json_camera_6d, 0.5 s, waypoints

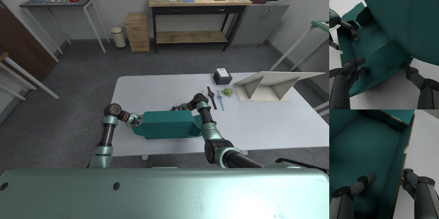R 69 51 816, -65 46 60, -41 -88 24, 43, tips 0 -30 145, 12 31 147, -12 31 147. L -119 113 719, 66 45 61, -45 88 -16, 80, tips 0 49 146, 12 -48 147, -12 -48 147. Base. Head 0 57. Camera 741, 0 -54 -84
{"right": {"position": [0.069, 0.051, 0.816], "rotation": [-0.640, 0.088, -0.764, -0.405, -0.883, 0.238], "gripper": 0.043, "thumb": [0.000, -0.030, 0.145], "index": [0.012, 0.031, 0.147], "middle": [-0.012, 0.031, 0.147]}, "left": {"position": [-0.119, 0.113, 0.719], "rotation": [0.603, 0.171, -0.780, -0.453, 0.877, -0.158], "gripper": 0.080, "thumb": [0.000, 0.049, 0.146], "index": [0.012, -0.048, 0.147], "middle": [-0.012, -0.048, 0.147]}, "base": [0.000, 0.000, 0.000], "head": [-0.001, 1.001]}

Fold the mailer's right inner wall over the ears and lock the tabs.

{"right": {"position": [0.066, 0.062, 0.826], "rotation": [-0.638, 0.092, -0.765, -0.401, -0.887, 0.227], "gripper": 0.056, "thumb": [0.000, -0.043, 0.148], "index": [0.012, 0.028, 0.146], "middle": [-0.012, 0.031, 0.146]}, "left": {"position": [-0.117, 0.113, 0.722], "rotation": [0.603, 0.170, -0.780, -0.463, 0.871, -0.167], "gripper": 0.085, "thumb": [0.000, 0.051, 0.146], "index": [0.012, -0.051, 0.147], "middle": [-0.012, -0.050, 0.147]}, "base": [0.000, 0.000, 0.000], "head": [-0.002, 1.001]}
